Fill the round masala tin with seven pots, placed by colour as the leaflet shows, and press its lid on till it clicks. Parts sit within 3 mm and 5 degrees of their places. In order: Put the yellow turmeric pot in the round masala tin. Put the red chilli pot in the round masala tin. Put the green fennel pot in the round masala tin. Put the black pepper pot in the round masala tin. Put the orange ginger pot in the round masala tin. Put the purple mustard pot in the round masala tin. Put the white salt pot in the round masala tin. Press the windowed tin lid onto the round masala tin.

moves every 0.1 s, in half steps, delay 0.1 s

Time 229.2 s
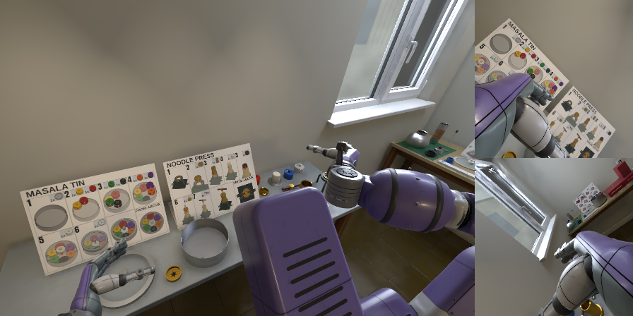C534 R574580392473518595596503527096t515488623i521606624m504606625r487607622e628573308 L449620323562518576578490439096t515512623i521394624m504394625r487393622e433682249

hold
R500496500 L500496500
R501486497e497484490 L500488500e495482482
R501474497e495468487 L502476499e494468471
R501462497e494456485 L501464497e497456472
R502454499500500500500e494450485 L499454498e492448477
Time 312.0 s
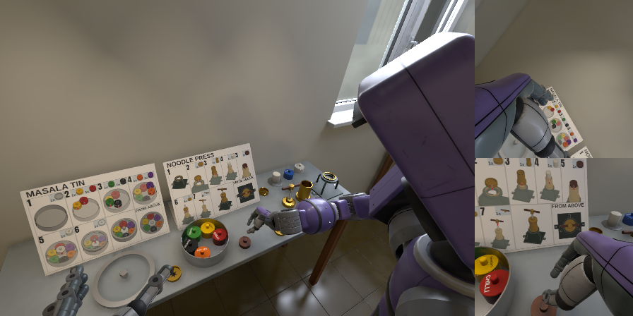C534 R524674391451587501502500600011t515529624i515566625m507543574r490541566e619639392 L467575288500518598599490502096t515512623i521394624m504394625r487393622e515629209

R595502543499538498500e556476507
R592500542502538499500e553472506
R591504540501538497500e548472506
R588498542499538498500e546466505
R589502541499538498500e546462505
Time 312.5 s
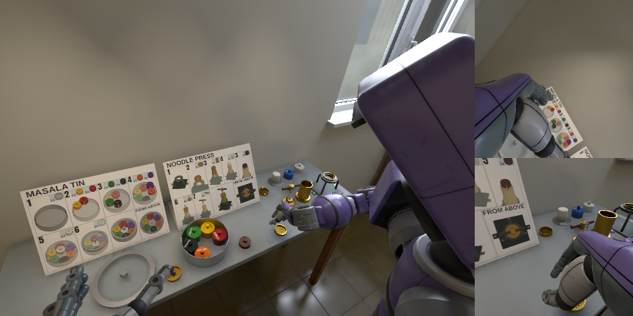C534 R551674404455588519539500592011t515529624i515566625m507543574r490541566e634631394 L467575288499518598599490502096t515512623i521394624m504394625r487393622e515629209

R588500542500538500500e544456506
R591502545500540500500e548464497
R593500544501538497500e554482478
R596500545501538497500e560504455
R596500545500536500500e562520434
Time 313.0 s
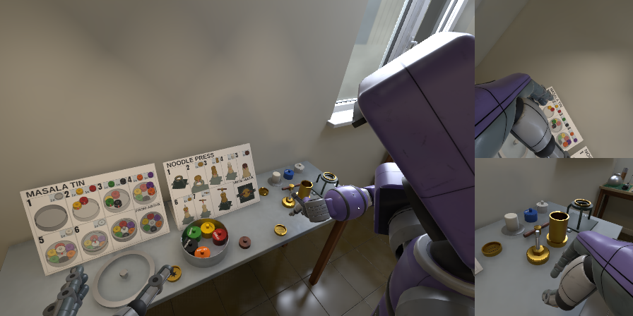C534 R576674416465588532568501573011t515529624i515566625m507543574r490541566e648622393 L467575288500518598599490502096t515512623i521394624m504394625r487393622e515629209

R598502546499536498500e558518434
R599502547501534497500
R597504546501532497500
R589506546502528499500
R580506541502522499500e528490472
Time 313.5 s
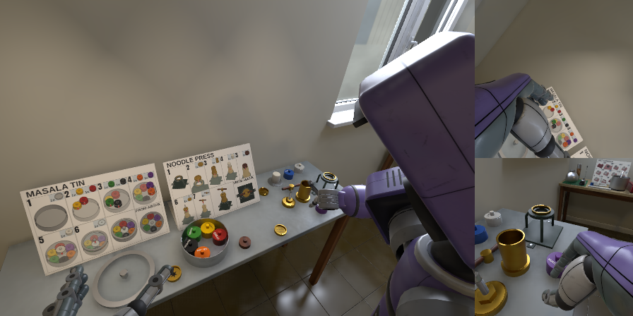C534 R599674427476588540586501551011t515529624i515566625m507543574r490541566e662623379 L467575288500518598599490502096t515512623i521394624m504394625r487393622e515629209

R565506534502516499500e519490481
R548508527502512499500e513494486
R534510523e511494490
R524512517
R512508510
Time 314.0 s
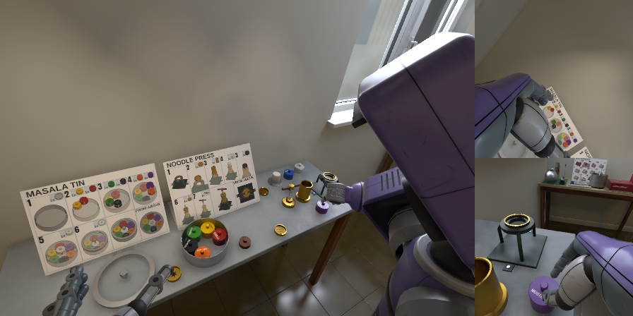C534 R618676438483588544593500536011t515529624i515566625m507543574r490541566e667621373 L467575288499518598599490502096t515512623i521394624m504394625r487393622e515628209

R504504503
hold
hold
R498514505
R497530511
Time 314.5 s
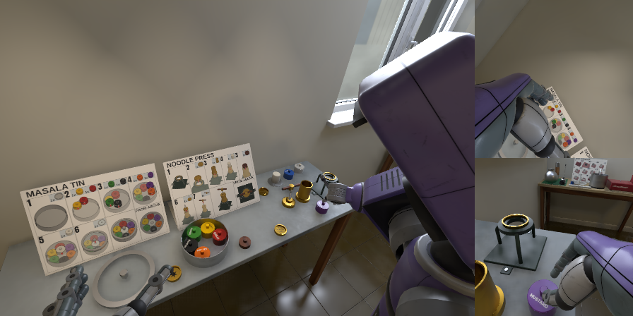C534 R620678439483588544593500536011t515529624i515566625m507543574r490541566e668621373 L467575288500518598599490502096t515512623i521394624m504394625r487393622e515629209

R495530512
R496522509
R498516505
R499512503
hold
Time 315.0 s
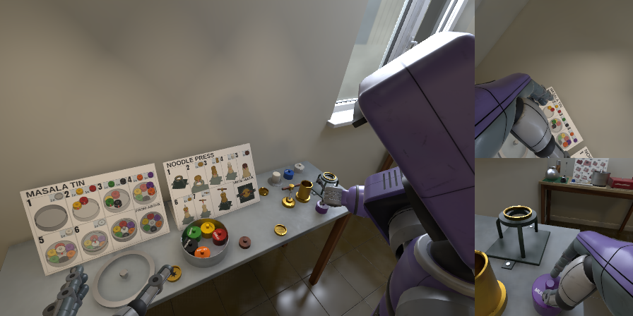C534 R619684441483588544593500536011t515529624i515566625m507543574r490541566e665624374 L467575288499518598599490502096t515512623i521394624m504394625r487393622e515629209

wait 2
Rt500504500i500496500
hold
Rt500504500
Rt500504500i500496500
Rt500504500i500496500
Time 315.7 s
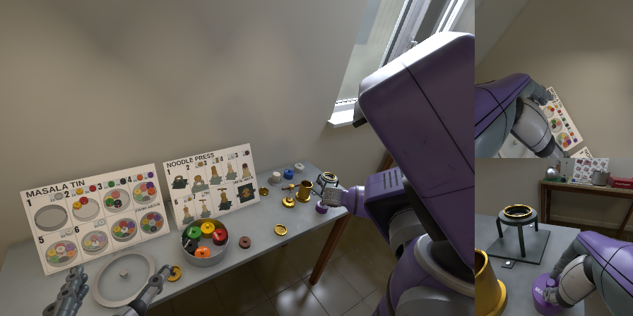C534 R619684441483588544593500536006t515532624i515563625m507544574r490541566e665624374 L467575288499518598599490502096t515512623i521394624m504394625r487393622e515629209

Rt500504500i500496500
Rt500502499i500498499
Rt501507497i501493497m500500498r500500499
Rt501513496i502488496m500500497r500500497
Rt501514496i502487496
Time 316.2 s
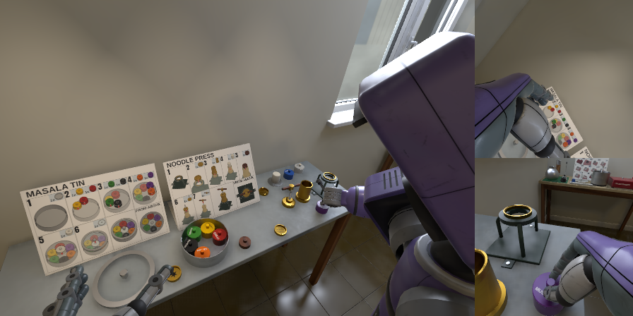C534 R619685441483588544593500536003t515534624i516560625m507544574r490541565e665624374 L467575288499518598599490502096t515512623i521394624m504394625r487393622e515629209

R500492500m500500497r500500497
R500478500m500500497r500500497e502488508
R497464499m500500497e508482507
R492452497500496500500t502513495m500500497r500500497e509482504
R478444489500492500500e504484507
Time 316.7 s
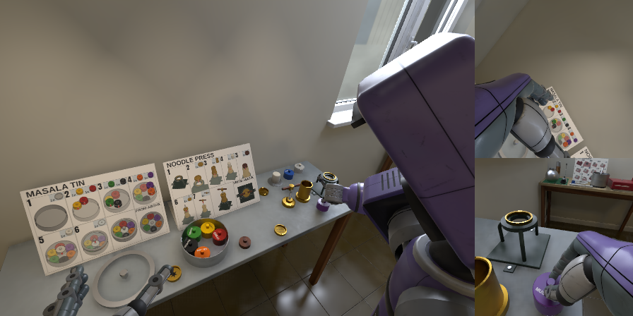C534 R618679441483588544593500537001t514535624i516559625m507544569r490541560e666622375 L467575288499518598599490502096t515512623i521394624m504394625r487393622e515629209

R458442477499488498500m500500497r500501497e501484515
R436446468500482500500e490490523
R421458460500478500500m500500497r500501498e477494534
R411472454500476500500e469496544
R404484451500476500500e454502551
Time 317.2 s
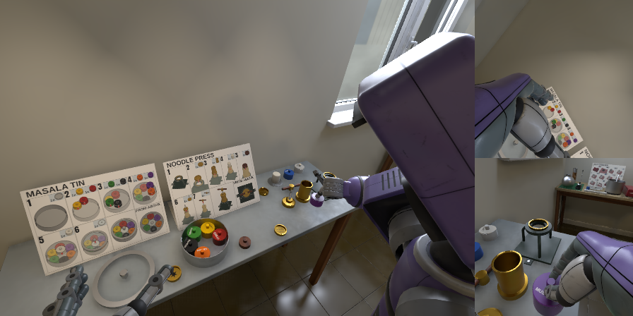C534 R603666433477588541586500550001t515536624i516560625m507544565r490542557e665618379 L467575288499518598599490502096t515512623i521394624m504394625r487393622e515629209

R402490452498474501500t502512496i502487495m500501498r500501499e448504552
R404496451498472501500e444508548
R404498451498470501500
R402498452500470500500
R402500452498468501500
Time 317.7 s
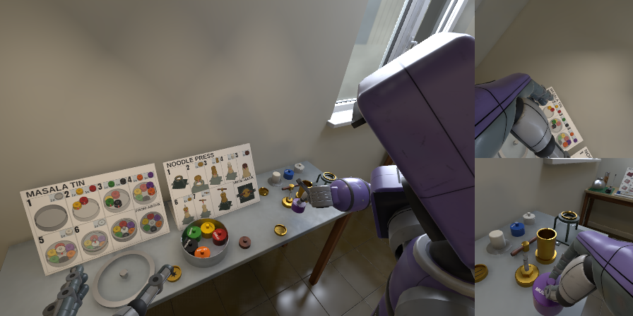C534 R577664420467588534572499570002t515535624i516559625m507545562r490543556e650620392 L467575288499518598599490502096t515512623i521394624m504394625r487393622e515628209

R402502452498468501500
R404502451498468501500
R404500451499468503500e427544495
R402500450499468503500e425540494
R405500453500470500500e426536492
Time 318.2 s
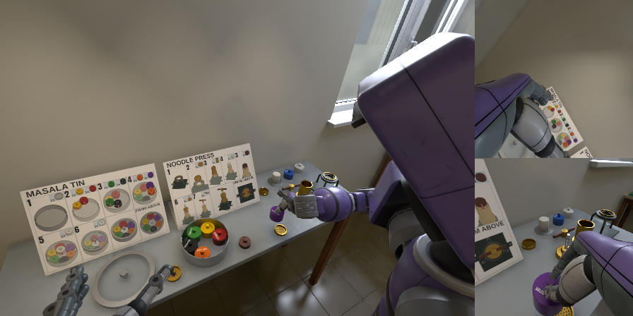C534 R551664407459588523549500587002t515535624i516559625m507545562r490543556e631633393 L467575288499518598599490502096t515512623i521394624m504394625r487393622e515629209

R405500453500470500500e426530487
R404500451499472503500e425526485
R405500453499472503500e426522484
R404500451498472501500e423518482
R405498453498474501500e424514479
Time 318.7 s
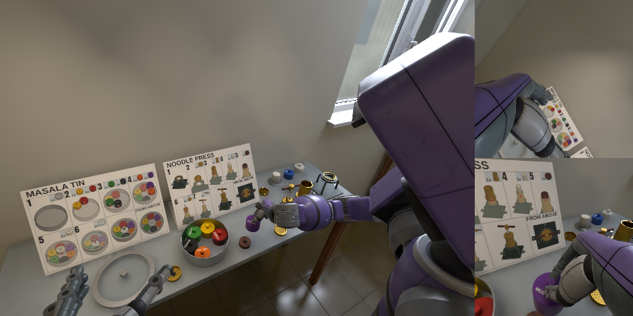C534 R525664394454588512525500597002t515535624i516559625m507545562r490543556e611642390 L467575288499518598599490502096t515512623i521394624m504394625r487393622e515629209

R405500453498476501500e424510476
R413504455501480502500e430506478
R422502459501484502500
R438504467498488501500
R449504475498490501500
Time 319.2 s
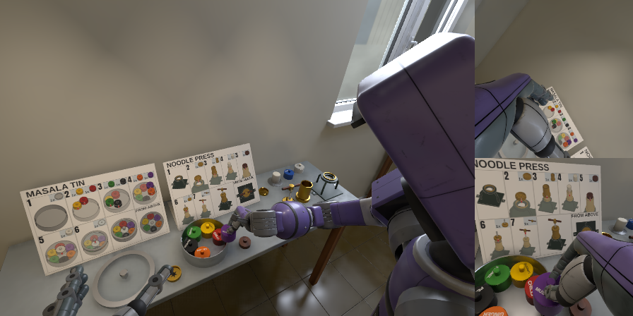C534 R502665382453588503507500600002t515535624i516559625m507545562r490543556e591644384 L467575288499518598599490502096t515512623i521394624m504394625r487393622e515629209

R463508481
R472508485
R484506490
hold
hold
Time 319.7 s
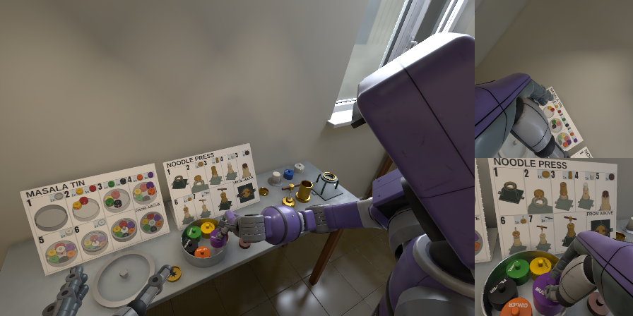C534 R494666378453588501503500600002t515535624i516559625m507545562r490543556e583645380 L467575288499518598599490502096t515512623i521394624m504394625r487393622e515629209

R500500500
hold
R499506498
R501518497
R503524496
R502524499
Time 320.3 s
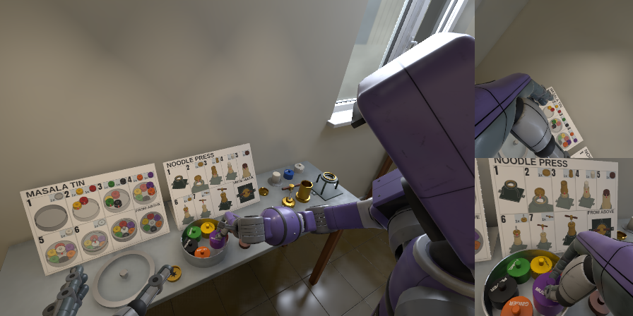C534 R494667377453588501503500600002t515535624i516559625m507545562r490543556e583645379 L467575288499518598599490502096t515512623i521394624m504394625r487393622e515629209

R500520500
R500516500e504498503
R500510500
hold
hold
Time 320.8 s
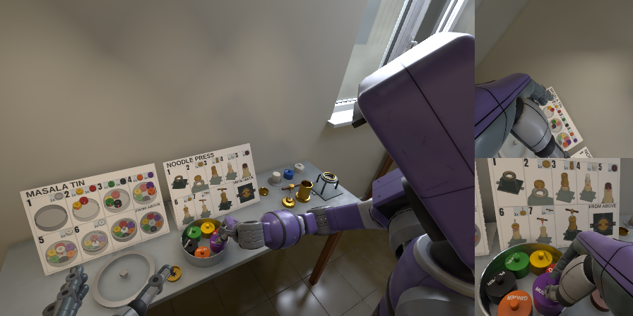C534 R494673377453588501503500600002t515535624i516559625m507545562r490543556e585646379 L467575288499518598599490502096t515512623i521394624m504394625r487393622e515628209

hold
hold
R500500500
R500504500
R499508498
R499510498
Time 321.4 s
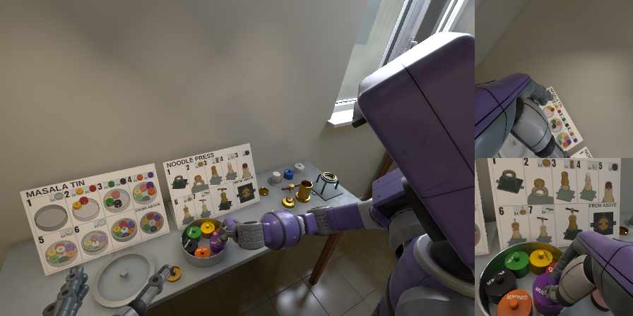C534 R494674377453588501503500600002t515535624i516559625m507545562r490543556e585646379 L467575288499518598599490502096t515512623i521394624m504394625r487393622e515629209

R500510500
R503512501
R502512499
R500510500
R500510500
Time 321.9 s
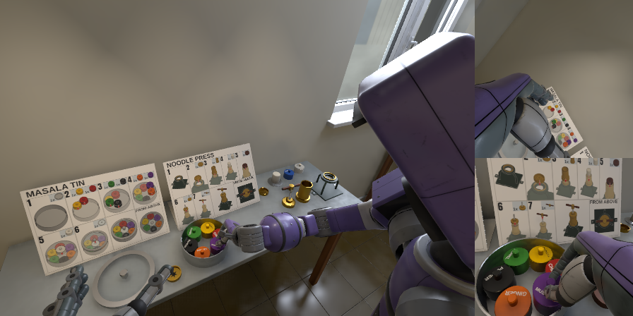C534 R494677377453588501503500600002t515535624i516559625m507545562r490543556e586647378 L467575288499518598599490502096t515512623i521394624m504394625r487393622e515629209

R500512500
R500512500
R500510500
R500510500
R500510500t503512496
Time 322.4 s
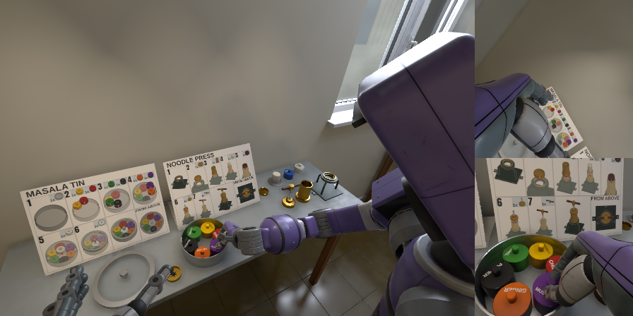C534 R494680377453588501503500600002t515535624i516559625m507545562r490543556e586647377 L467575288499518598599490502096t515512623i521394624m504394625r487393622e515629209

R500512500
R500512500
R500512500
R501510502
hold
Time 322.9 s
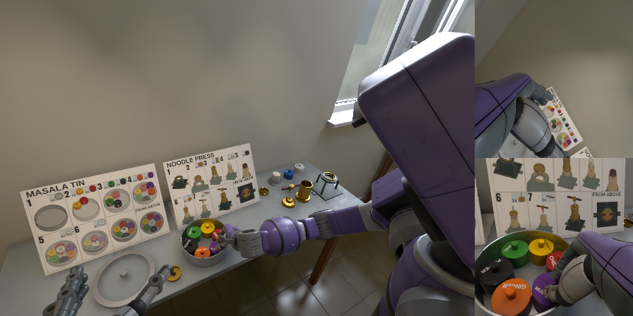C534 R494683377453588501503500600002t516535624i516559625m507545562r490543556e587648376 L467575288499518598599490502096t515512623i521394624m504394625r487393622e515629209

hold
hold
R500500500t501510497i502491497
Rt500503499i500497499
R500498500t500499500i500501500
R500496500t500499500
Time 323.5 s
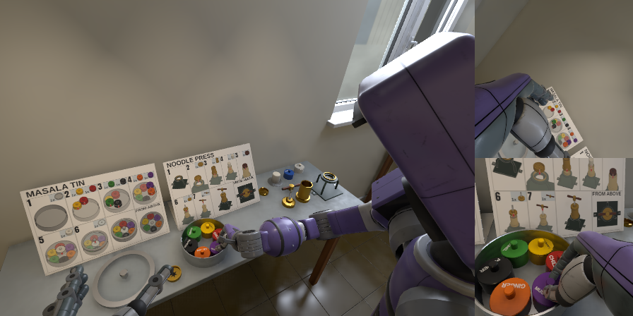C534 R494684377453588501503500600003t516534624i516560625m507545562r490543556e587648376 L467575288499518598599490502096t515512623i521394624m504394625r487393622e515629209

R500494500t500498500i500502500
R500490500i500502500
R500484500t501498500i500502500
R500478500t500497500m500500502r500499502
R500466500i500502500m500499505r500499505e493490513
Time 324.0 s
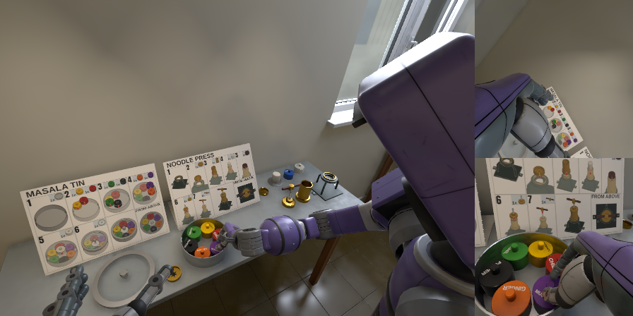C534 R494681377453588501503500600008t516531624i516563625m507545562r490543556e587648377 L467575288499518598599490502096t515512623i521394624m504394625r487393622e515629209

R503452501t499498500m500497506r500497506
R514436509500504500500i499501500m499500505r500498506
R527428517500510500500m499500503r500499505
R550432530500514500500m500500502r500500504
R568444543503514501500m500500502e537484537
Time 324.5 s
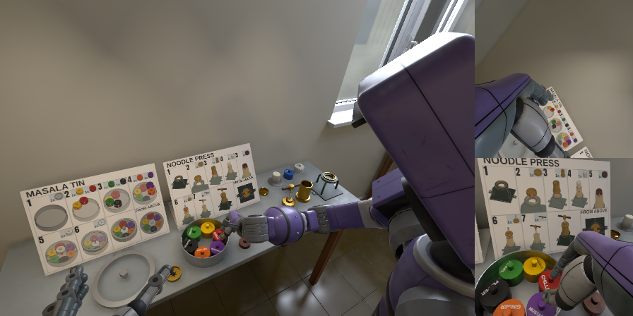C534 R497667379452588503507500600010t515529624i515565625m506544569r490540563e586645380 L467575288500518598599490502096t515512623i521394624m504394625r487393622e515629209

R582460554503516501500m500500502e555484541
R589474557500518500500m500500502e569486536
R591486556500520500500m500500502e575488531
R591492558501520502500m500500502e580484528
R591500556500522500500m500500502e583482524
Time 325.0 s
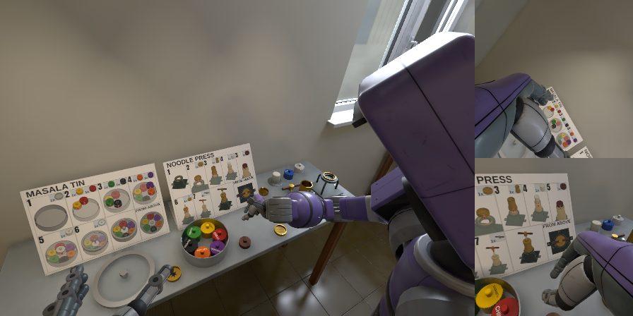C534 R519657393452587511522500598010t515529624i515565625m507543572r490540566e601642389 L467575288500518598599490502096t515512623i521394624m504394625r487393622e515629209

R589500557502522499500e583474520
R590500559502524499500m500501502e584468519
R591502558501524502500e585464516
R591502556501524502500e584458515
R589500557503522501500e581450512
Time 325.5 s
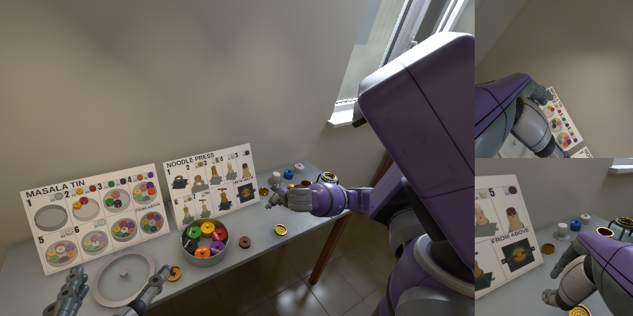C534 R546657410455587522543500590010t515529624i515565625m507544574r490540566e624634395 L467575288500518598599490502096t515512623i521394624m504394625r487393622e515629209

R590498559502524499500e580440510
R591502558500526500500
R589498557503524501500
R591500556502524499500
R589500557500524500500
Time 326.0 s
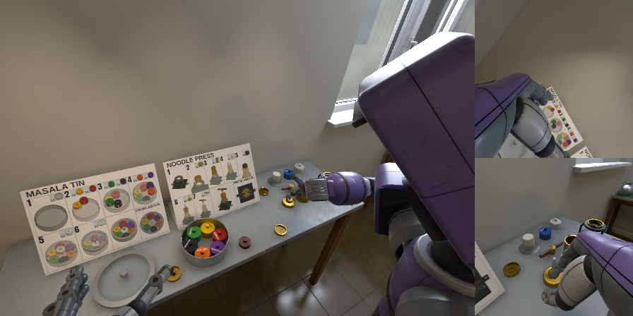C534 R570657426460586532561499579010t515529624i515565625m507544575r490540566e646619396 L467575288500518598599490502096t515512623i521394624m504394625r487393622e515629209

R589502557501524502500
R591500558503524501500e553506450
R594500559502524499500e545506452
R591500558502524499500e539504457
R591500558503522501500e530508457
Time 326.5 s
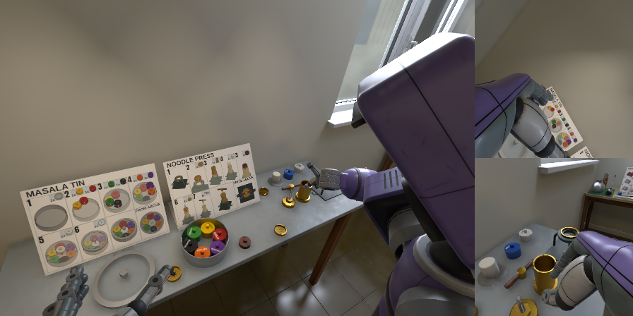C534 R594657441467585540577500564010t515529624i515565625m507544575r490540566e661617385 L467575288500518598599490502096t515512623i521394624m504394625r487393622e515629209

R591502556503520501500e523504466
R591500556503520501500e521500471
R591502556502520499500e516500478
R589500557502518499500e510502484
R585500555500516500500e510498488
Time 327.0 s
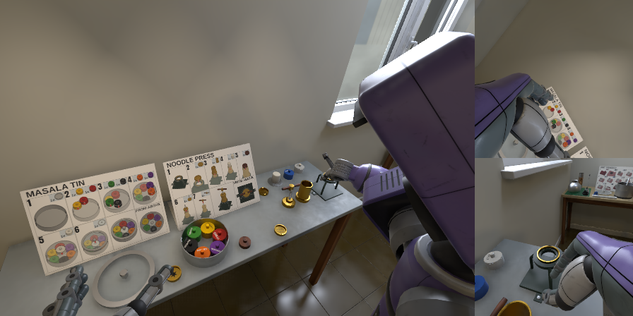C534 R619657457474585546587500549010t515529624i515565625m507544575r490540566e668617376 L467575288500518598599490502096t515512623i521394624m504394625r487393622e515629209

R580498553501514502500e506496495
R566500544503512501500
R552500534502510499500
R530500518
hold
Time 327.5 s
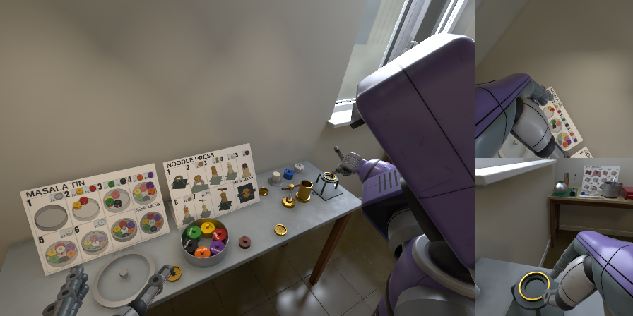C534 R637657469479584549592500540010t515529624i515565625m507544575r490540566e669617374 L467575288499518598599490502096t515512623i521394624m504394625r487393622e514629209

hold
hold
B504499502
B515495507
B531490514
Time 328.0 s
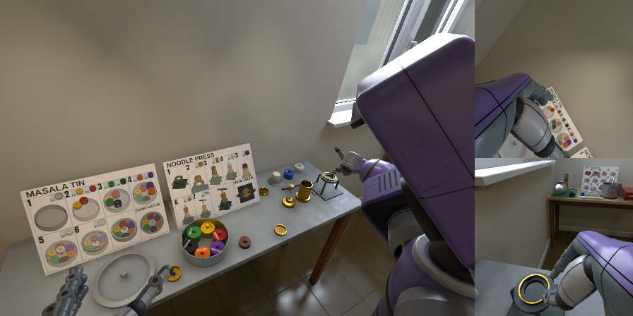C534 R636657469479584550592500540010t515529624i515565625m507544575r490540566e668617375 L467575288499518598599490503096t515512623i521394624m504394625r487393622e514629209

B543486520
B548485522
R496502505500500500500 B544486520
B533489515
B517495508
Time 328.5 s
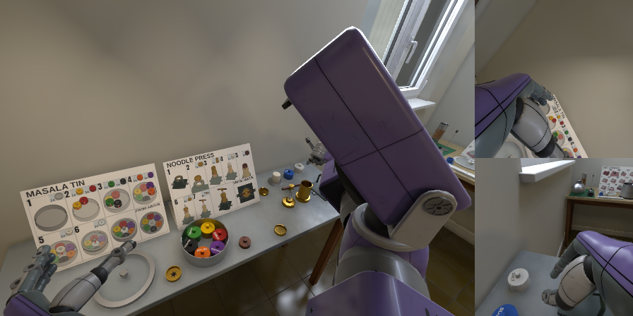C534 R608657488476584548589500546010t515529624i515565625m507544575r490540566e647617395 L451575296493519598599490509096t515512623i521394624m504394625r487393622e505629219

hold
hold
hold
hold
hold
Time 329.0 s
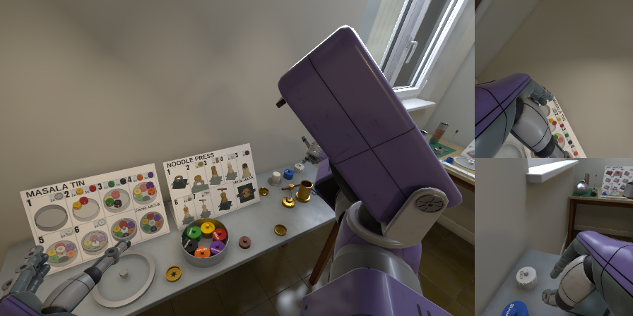C534 R604657490475584548588500547010t515529624i515565625m507544575r490540566e643617399 L449575296491518598599490510096t515512623i521394624m504394625r487393622e502629221

hold
hold
hold
hold
R506512520t500498500i500502500
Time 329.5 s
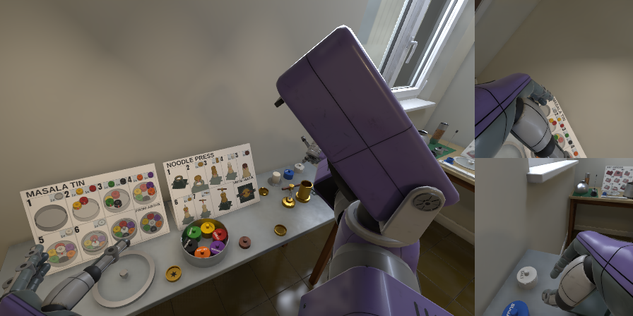C534 R603657490475584548588500547010t515529624i515565625m507544575r490540566e643617399 L449575297491518598599490510096t515512623i521394624m504394625r487393622e502629221

R511524539t500492500i500508500
R517536559
R521546570e471496535
R523550578e462492545
R523550578e454496546
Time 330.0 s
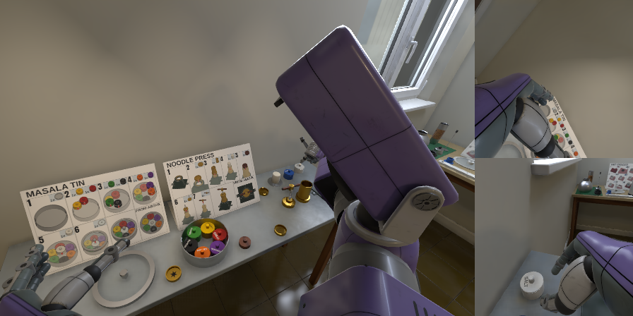C534 R607666504474584548588500547022t515522624i515572625m507544575r490540566e638617405 L449575297491518598599490510096t515512623i521394624m504394625r487393622e502629221

R516546566e454496542
R513540550e457502534
R507530535e464504526
R503526523
R500516513
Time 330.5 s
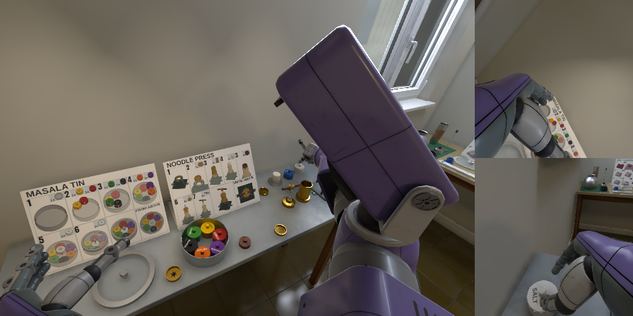C534 R611676518474584548588500547022t515521624i515573625m507544575r490540566e627617415 L449575297491518598599490511096t515512623i521394624m504394625r487393622e502629221

hold
hold
hold
hold
R497514504t500503500i500498500
R494528510t500505500i500496500
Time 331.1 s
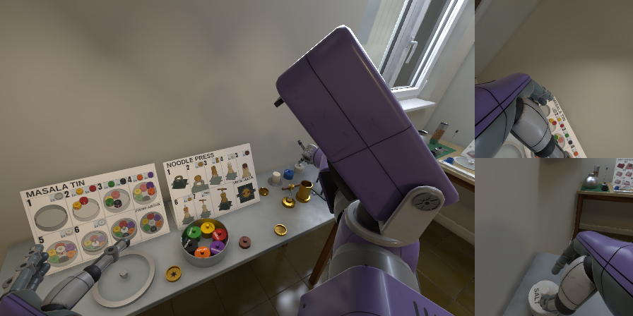C534 R611678520475584548588500547022t515521624i515573625m507544575r490540566e624617416 L449575297491518598599490510096t515512623i521394624m504394625r487393622e502629221

R492530511
R494524510t500504500i500496500
R497516506t500503500i500496500
R499510503t500503500i500496500
Rt500503500i500496500
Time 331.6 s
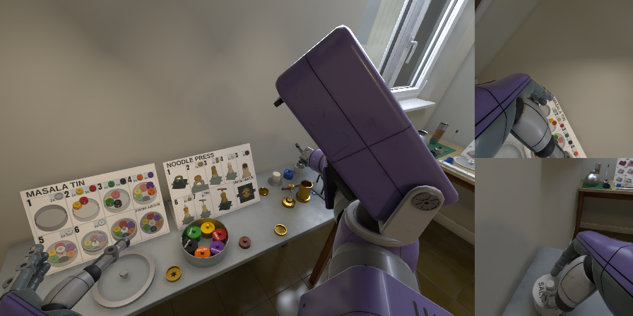C534 R609684522475584548588500547014t515527624i515568625m507544575r490540566e618621418 L449575297491518598599490511096t515512623i521394624m504394625r487393622e502629221

R498502501t500503500i500496500
Rt500503500i500496500
Rt499503500i500496500
Rt499503500i500496500
R502498499t500504500i501495500
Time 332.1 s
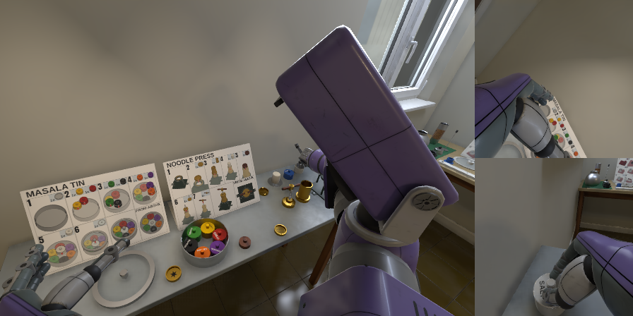C534 R609685522475584548588500547007t515531624i515562625m507544575r490540566e617621418 L449575297491518598599490510096t515512623i521394624m504394625r487393622e502629221

R500486500t500504500i500495500
R500470500t500502499i500497499
R496452497500496500500t501507498i501493497m500500498r500500499
R494442492500494500500t501513496i502488495m500500497r500500497
R480430479500492500500t502514495i502487495e548464488
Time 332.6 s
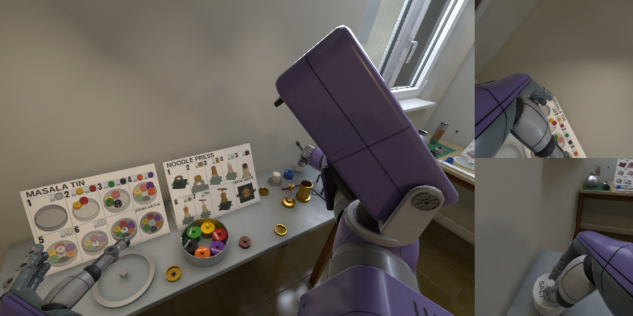C534 R609679522474584548588500548004t515533624i516559625m507544574r490540566e621618418 L449575297491518598599490510096t515512623i521394624m504394625r487393622e502629221

R465426464500488500500t502514496m500500497r500500497e551472480
R450434447500484500500m500500497r500500497e548488470
R440446432500482500500m500500497e543500466
R433466424498482501500m500500497r500500497e533506469
R427478421498480501500e524512472
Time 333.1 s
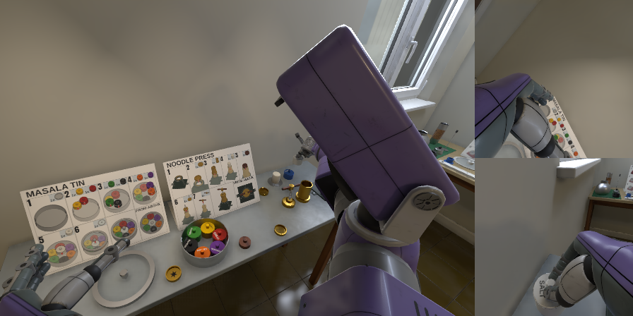C534 R598662511469584545582500557002t515534624i516558625m507544570r490540561e633613412 L449575297491518598599490510096t515512623i521394624m504394625r487393622e502629221

R424490420500478500500m500500497r500501497e519508476
R427498421500478500500e515506481
R426502419498478501500m500500497r500501498e510510484
R425500422498476501500e504506491
R424504420498476501500m500500497r500501499e505504493
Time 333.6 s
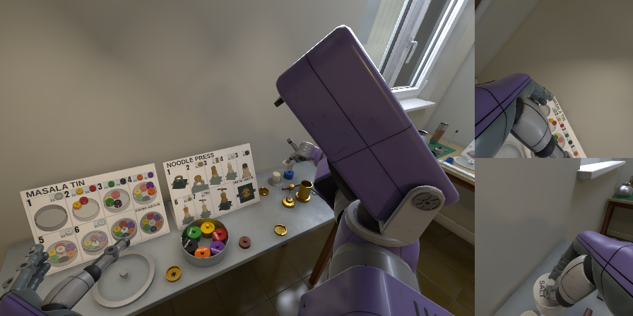C534 R581658491462584539571499570002t515534624i516558625m507544566r490541557e638615405 L449575297492518598599490510096t515512623i521394624m504394625r487393622e502629221

R423502418498476501500e503504496
R424500420498476501500e496502505
R425500422498474501500e491500509
R424500420500474500500e486496516
R425498422501474502500e482494521
